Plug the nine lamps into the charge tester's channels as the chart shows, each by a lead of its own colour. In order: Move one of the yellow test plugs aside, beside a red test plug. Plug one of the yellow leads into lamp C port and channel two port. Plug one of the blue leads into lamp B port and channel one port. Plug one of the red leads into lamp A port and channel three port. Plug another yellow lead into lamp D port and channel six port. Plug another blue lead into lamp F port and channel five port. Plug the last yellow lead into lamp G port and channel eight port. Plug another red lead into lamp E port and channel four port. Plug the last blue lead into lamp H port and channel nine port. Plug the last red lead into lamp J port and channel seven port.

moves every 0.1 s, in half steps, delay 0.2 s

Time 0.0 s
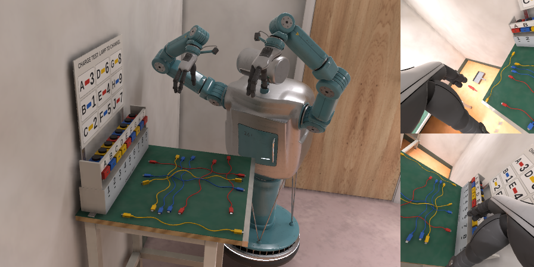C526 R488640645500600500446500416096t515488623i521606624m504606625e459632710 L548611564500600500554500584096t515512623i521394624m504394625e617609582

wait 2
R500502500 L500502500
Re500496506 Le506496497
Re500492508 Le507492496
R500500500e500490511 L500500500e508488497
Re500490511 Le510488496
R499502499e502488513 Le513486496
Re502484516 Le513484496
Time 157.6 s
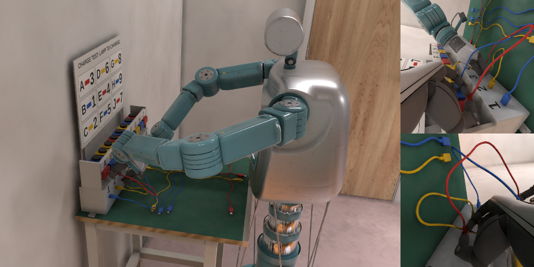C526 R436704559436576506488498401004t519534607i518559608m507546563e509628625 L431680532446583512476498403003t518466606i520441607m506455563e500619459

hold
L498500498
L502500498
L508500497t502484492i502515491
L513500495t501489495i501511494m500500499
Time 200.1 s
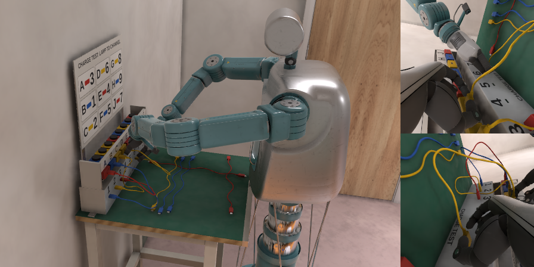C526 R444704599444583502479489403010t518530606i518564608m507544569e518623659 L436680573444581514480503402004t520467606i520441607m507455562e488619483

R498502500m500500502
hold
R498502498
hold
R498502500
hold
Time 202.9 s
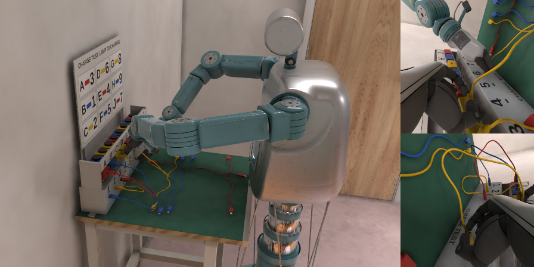C526 R445705599443581512480500402000t518535606i519557607m506544566e515618654 L436680573444581514480503402004t520467606i520441607m507455562e488619483

R492500503i500499500m500500501
R491500506500494500500t499501500m500500503
R489500508502490500500m500499504
R488498510502490500500m500500504
R488498510500490502500i499500501
R486498511500494502500m500500503
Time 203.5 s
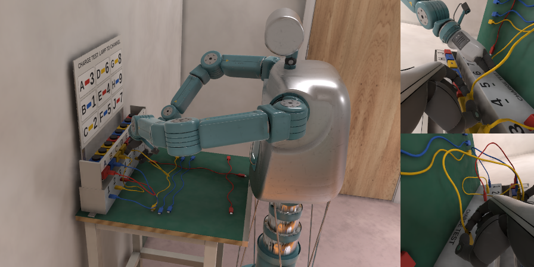C526 R445705599443582509485500401001t518535607i519557607m506544568e515618654 L436680573444581514480503402004t520467606i520441607m507455562e488619483

R482500511t499501500
R479498510m500500502
R477498510
Rm500500501
R478498512m500500501
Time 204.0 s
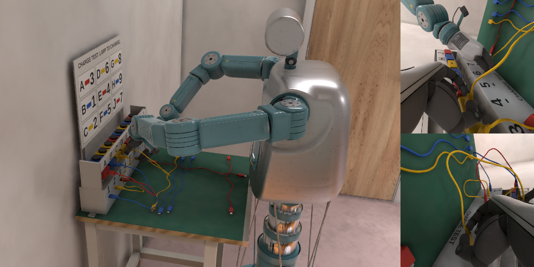C526 R444705599443582506490500401001t518534607i519557606m506544572e515619654 L436680573444581514480503402004t520467606i520441607m507455562e488619483

Rt500501499
hold
Lt499484491i501515492
R482498511
hold
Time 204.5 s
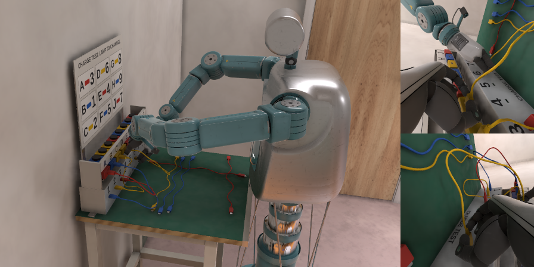C526 R444705599442582506490500401001t518534607i519557606m506543572e515619654 L436680573444581514480503402004t520467606i520441607m507455562e488619483

Rm500500501
hold
R483498509 L494500499t500492496i501508496
R489500506 Lt501500500i500501500
R492500503 L496500501t500501500i500499500
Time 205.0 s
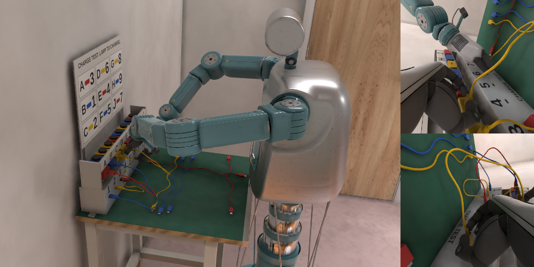C526 R444705599442582506490500401001t518534607i519557606m506543573e515619654 L436680573444581514480503402004t519466606i519441608m507455562e488619483

R496502503 Lt500502500i500498500
R498502502t500501500i500502502 Lt499503501i500497500
Rt500499500i499504502 Lt500504502i500497500
R498500502t500496501i499507501m500500501 Lt500503500i500497500
Rt500496500i499507501 Lt499501499i499498500m500501505
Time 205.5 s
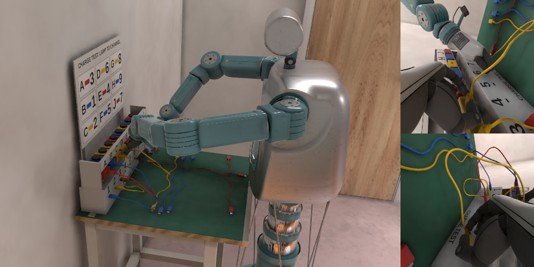C526 R444705599442581507489500401002t518534607i519557607m506543573e515619655 L436680573443581514480503402008t519470607i519438608m507455562e488619483

R498500500i499507501 Lm500501506
Li499499500
Ri500501500 Lm500500506
Lm499500505
Lm499501505
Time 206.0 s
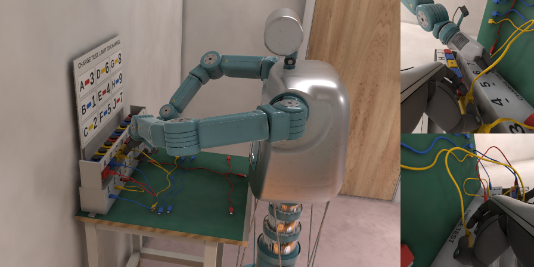C526 R444705599442581507488500401010t518530607i518565608m506543574e515619655 L436680573444581514480503402010t518471606i518435608m507456569e488619483

hold
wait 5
R500498500
hold
hold
hold
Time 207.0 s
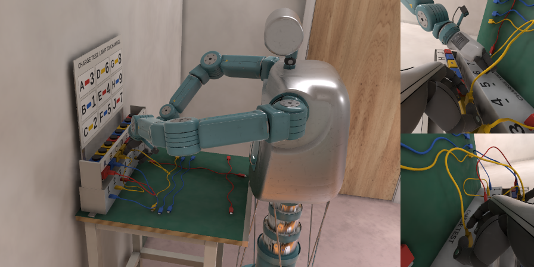C526 R444705599442581507489500401009t518530607i518565608m506543574e515619655 L436680573444581514480503402010t518471606i518435608m506457574e488619483

R504500497500506498500 L508502499496500499500
R506502497500514498500 L516504497494498499500
L520504496
R502500500t500503500i500497500 L520502496498498500500t500497500i500503500
R502500500t500505499i500495500 L514502497t500495500i500505500
Li500505500
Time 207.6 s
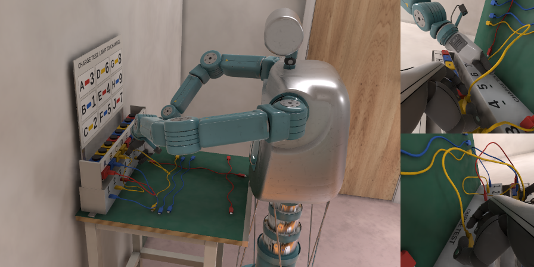C526 R445705599443582510482500402009t518530607i518565608m506543574e515618654 L439681573444582511481500402010t518471606i518435608m506457574e488618482

R502500502t500501499i500499499
Rt500505497i501495497m500500498 L500500500t500502500i500501499
R500498502t500501500i500499500m499500500 Lt500497498i501505497m500500499
R498500502t500501499i500496499m500500499 Lt500499500i500501500m500500501
R497500505t500498502i500501502m500500501 L498502500t500498499i501504499m500499500
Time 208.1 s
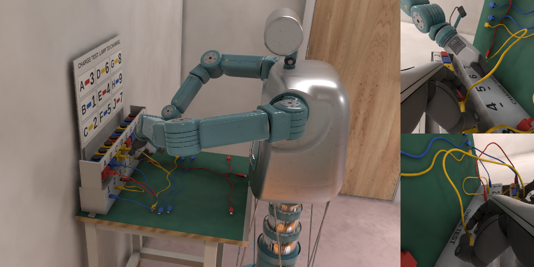C526 R445705599443582510482500402001t518536605i518559606m506543573e515618655 L440681572444582510482500402004t518467606i518440608m506457574e488618482

R497500505t500501500i500498500 L496502501t500500501i500499501m500499501
R496498503t500499501i500501501 L494500501
R494500503 L494498501i499498501
R492500503 L494498501
R492498503 L492500501
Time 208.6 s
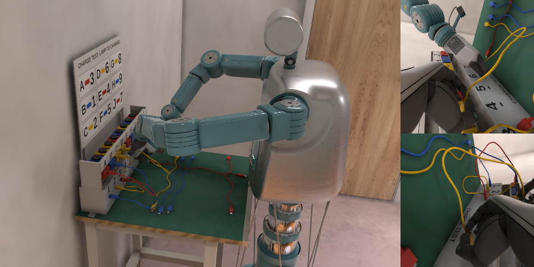C526 R444705600443582510483500402000t518535606i518558607m506543574e515618655 L439681572444582510482500402001t518465606i519441607m506456574e488618482

R491498504500502500500i499501501 L490500502t499501501
R489500504 L488500500t498501501
hold
R487500506i499501502 L488500500
L486498501
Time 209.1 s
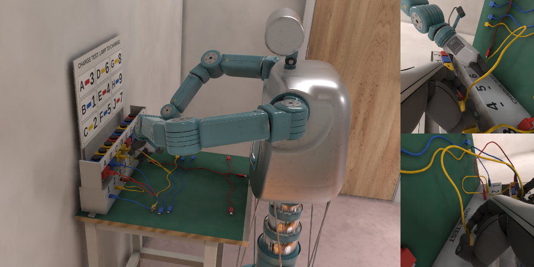C526 R444705599444582510483500402001t518535606i518559607m506543574e515618654 L439681573444582510481500402001t519465606i518441607m506456574e488618483

R485498509i499502502 L486498501t497501501i499499502
Li499498502
hold
Ri499502503 Lt496501500
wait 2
R489500506i499503503 L490498500
R494500503 L494500499t496502501
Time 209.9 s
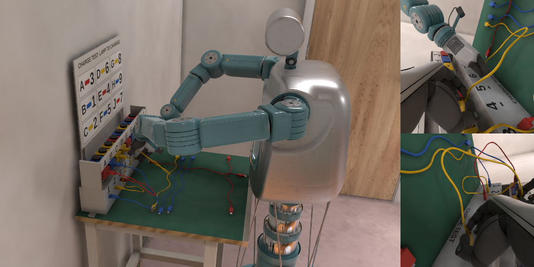C526 R444705599444582510483500401002t518534606i518559607m506543574e515618654 L439681573444582510481500402001t519465606i518441607m506456574e488618483

R496500503 L498500500t496502501i499497502
R500502500t500497500i498506502 L500500500t496505501i499494502
Rt500495500i498509501 Lt496508501i498491501
Ri498509501 L500500498t497509501i499495499
R498500500 Lt500505500i500499498
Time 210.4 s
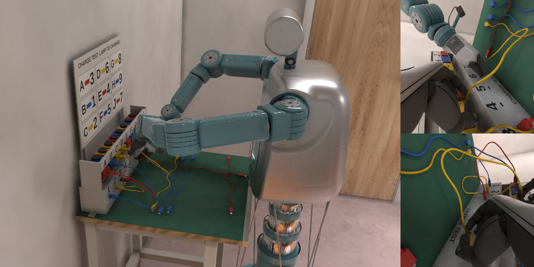C526 R445705600443582510482500402004t518533606i518561609m506543574e515618655 L440681573444582510482500402005t516467606i518437609m506456574e488618482

R502500500i500499499 L502500500t503500500
Ri501497498
Ri501496498 Lt503498500i500501500
Li500501500
Ri500499500
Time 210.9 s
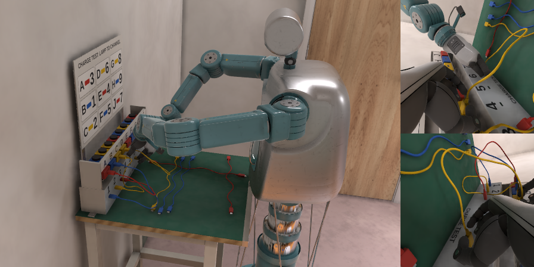C526 R445705600443582511482500402010t518529606i517566608m506543574e515618655 L440681572444582510482500402012t517472607i517434608m506456574e488618482

hold
hold
R510488500 L509490494
R521476502 L518478489
R535464512 L527472473
R544460520500502500500 L533478459500496500500e516482452
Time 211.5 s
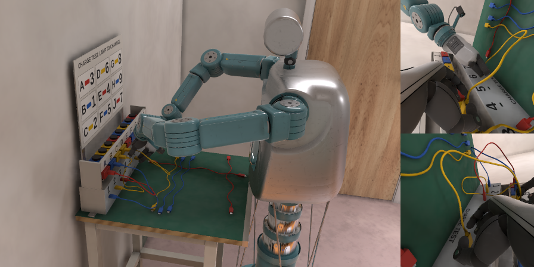C526 R447702600443582511482500402010t518529606i518565608m506543574e516615656 L441679571444582510482500402011t518471607i517435608m506456574e489617480

R550464529500512500500 L542488452500484500500e521498447
R551472533500522498500e527462538 L551498454500474498500
R542484531498530498500e518474523 L552506462500466498500
R531496523500536500500e513498518 L549508469500462500500
R524504520500538500500e511520516 L546510473500462500500
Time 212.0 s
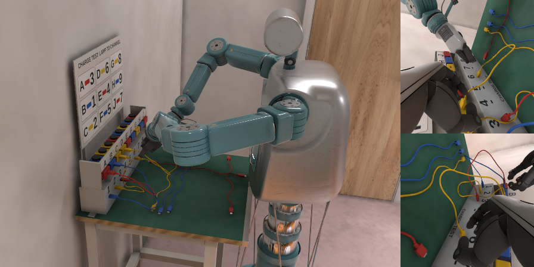C526 R459694607446582518469500405010t518529606i518565608m506543574e522606666 L453676560443582501498500400011t518471607i517435608m506456574e494619467

R524506518500538500500e511528518 L546510475500462500500
R522506518500538500500e508534513 L547510477500462500500
R521506516500538500500e508540511 L547510477500462500500
R520506519500540500500e508542509 L546512475500462500500
R522506518500540500500 L544516476498462500500
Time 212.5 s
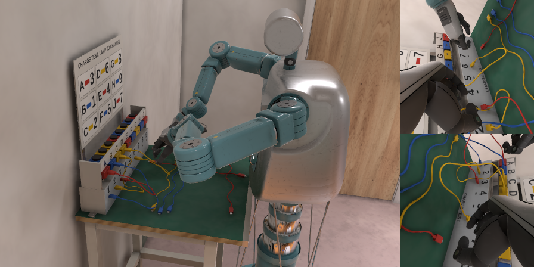C526 R465696613455582535438499421010t518529606i518565608m506543574e525613670 L465679553446582482532500405011t518471607i517435608m506456574e496628466

R522506518502538500500 L541520480498462500500
R521506516500538500500 L536524485498462500500
R521506516500538500500 L530530488500462500500
R523506514500538500500 L524534489500462500500
R525506512502538500500 L519540492498462500500
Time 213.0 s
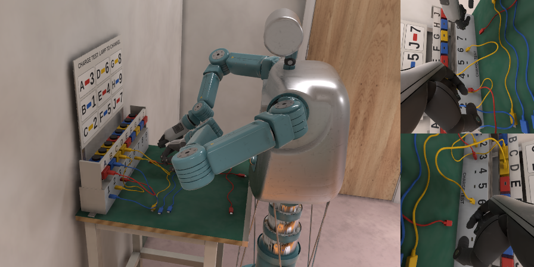C526 R471697618470582548415500448010t518529606i518565608m506543574e524620669 L475684547455582465562500421011t518471607i517435608m506456574e495637474

R524504510502538500500e486516478 L516542497498462500500
R524504510500538500500e485514474 L514544499498462500500
R526504509500538500500 L514544499500462500500
R526506507500538500500 L516544497500462500500
R526506507500540500500e485514474 L514544497500462500500e508530541
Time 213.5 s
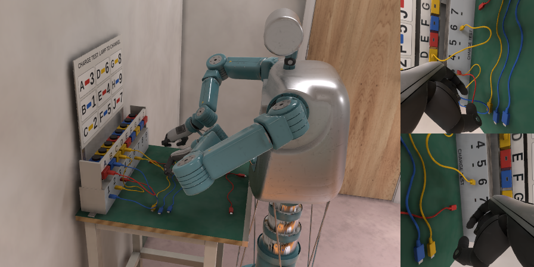C526 R478698621488582556402500480010t518529606i518565608m506543574e522625664 L480695545470582451585500447011t518471607i517435608m506456574e497649485

R526510507502538500500e485514474 L506544499500464500500e488496547
R522514508502534500500e492520477 L494542501500466500500e480480548
R520530507500530500500e496532480 L474534505500472500500e487486537
R515544505500524500500 L459528508500480500500e496498525
R509546502500514500500 L455518508500490500500e499498514
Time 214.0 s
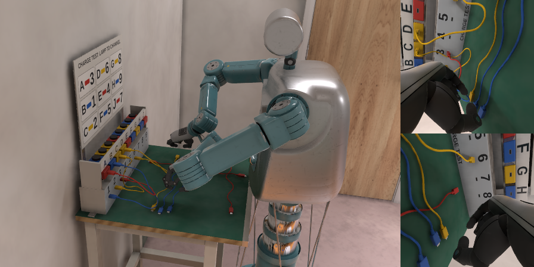C526 R485702623507582557401500512010t518529606i518565608m506543574e519631658 L481706545486582444597500476011t518471607i517435608m506456574e496651496

R504538501 L463512507500496500500
R502524500 L478504504
R502510500500500500500
R500500500
L500500500
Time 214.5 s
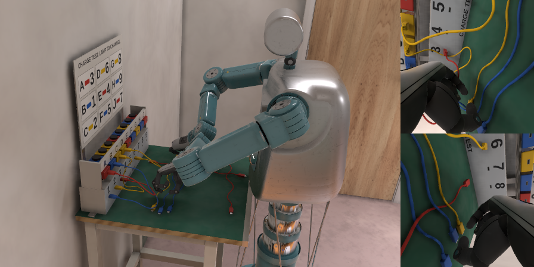C526 R487710624510582556402500518010t518529606i518565608m506543574e520636656 L473709546489582443598500481011t518471607i517435608m506456574e495650499

hold
R500504500
R500514500
R500520500
R498522500
R502520500
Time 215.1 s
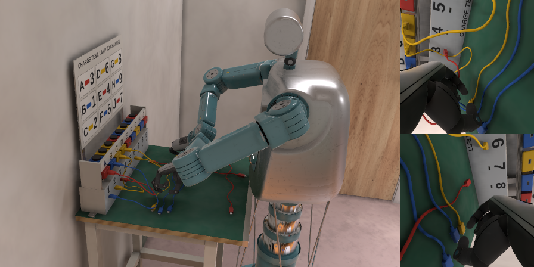C526 R487712624510582556402500518010t518529606i518565608m506543574e520637655 L473709546489582443598500481011t518471607i517435608m506456574e495650498

R506516499
R512512498
R516508497
R518504497
R514506497
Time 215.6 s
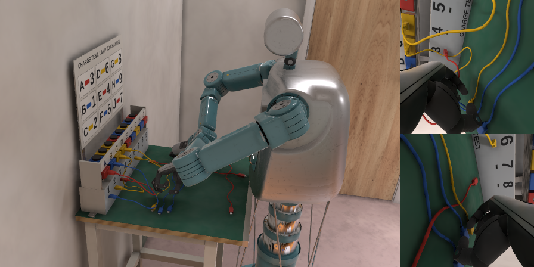C526 R488716623510582556402500518010t518529606i518565608m506543574e521640654 L473709546489582443598500481011t518471607i517435608m506456574e495650498

R510508498
hold
R504506499502500498500
Ri500498500
Rt500504500i501495500
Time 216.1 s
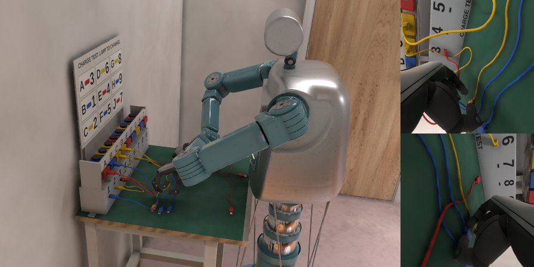C526 R491717623510582556402499518010t518530606i517565608m506543574e521641654 L473709546489582444598500481011t518471607i517435608m506456574e495650498

hold
Ri501495500
R500504502t500502500i500495500
Rt500502500
Rt500501499i500497499
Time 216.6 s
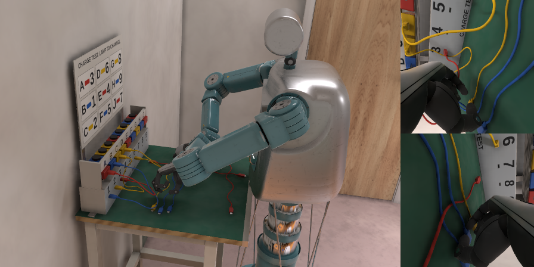C526 R491717623510582557402499518005t517533606i518561608m506543574e521641654 L473709546489582443598500481011t518471607i517435608m506456574e495650498

Rt501508496i502491496m500500498
Rt502515492i503485491m500500497
Rt502516492i503484491m500500497
Rm500500497
Rm500500497
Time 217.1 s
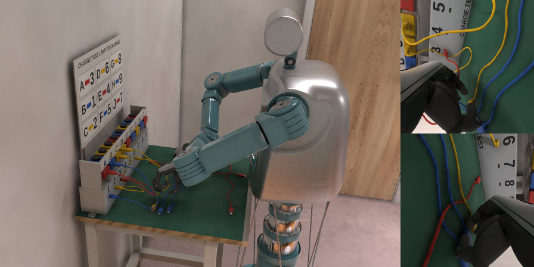C526 R491717623510582557402500518003t518534606i519560608m506543572e521641654 L473709546489582443598500481011t518471607i517435608m506456574e495650498

Rt502516491i502484490m500500497
Ri502483490m500500497
hold
Rm500500497
hold
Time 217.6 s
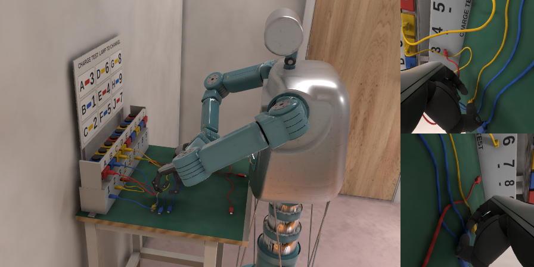C526 R491717623510582557402500518003t518534606i518559608m506543567e521641654 L473709546489582444598500481011t518471607i517435608m506456574e495650498

R502502502
R502498502m500501498
R502492502
R500482502t501515492i503484491m500501498
R500476500t501511494i503488493m500501498e495482505
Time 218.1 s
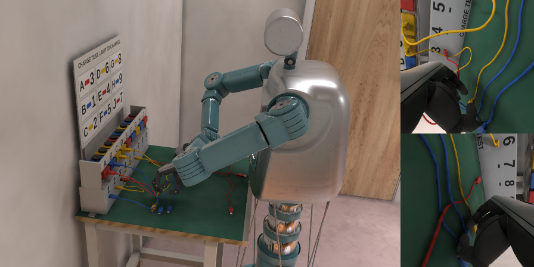C526 R491716623511582557402500518003t518534606i518559608m506544564e521641654 L473709546489582443598500481011t518471607i517435608m506456574e495650498

R498474500t500508496i501491495e493480505
R500478500
R500488500
hold
hold
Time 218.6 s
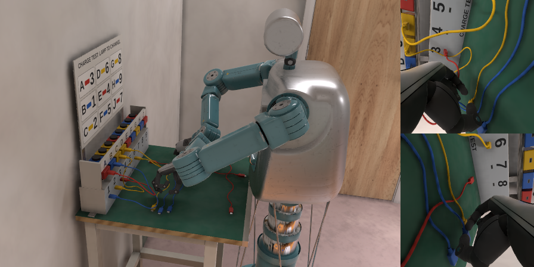C526 R491711623511582557402500518004t518533606i518559608m506545562e520637656 L473709546489582443598500481011t518471607i517435608m506456574e495650498

R498500513
R498500525
R499500537
R500502543
R500500545
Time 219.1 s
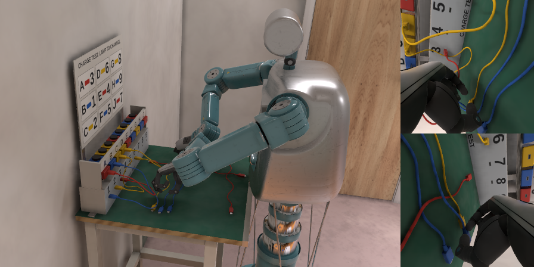C526 R491711627511582557402500518004t518533606i518559608m506545562e522636659 L473709546489582443598500481011t518471607i517435608m506456574e495650498

R500500543
R499500537e515484526
R499500529e510486519
R501500516
R501500506
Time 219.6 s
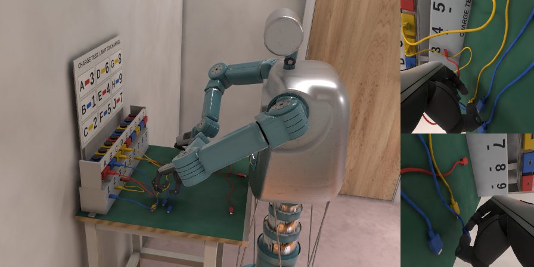C526 R491711637511582557402500518004t518533606i518559608m506545562e526633666 L473709546489582444598500481011t518471607i517435608m506456574e495650498

hold
hold
hold
L500512500
L502524500500502500500
L504532501
